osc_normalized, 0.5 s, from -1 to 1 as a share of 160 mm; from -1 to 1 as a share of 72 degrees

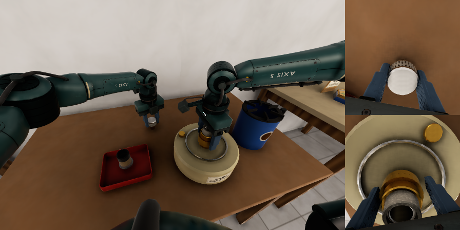R 383 -168 109, 1 -1 -100, 99 15 1, 68. L 564 14 39, 0 0 -100, 40 -91 0, 41. Base. Head -9 39. Camera 114 -13 440, 77 -12 -63, -15 -99 0

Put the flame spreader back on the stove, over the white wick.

[0.001, -0.003, -0.001, -0.008, 0.007, 0.776, -0.24, 0.000, 0.000, 0.000, 0.000, 0.000, 0.000, 0.44, 0.000, 0.000, 0.000, 0.000, 0.000]
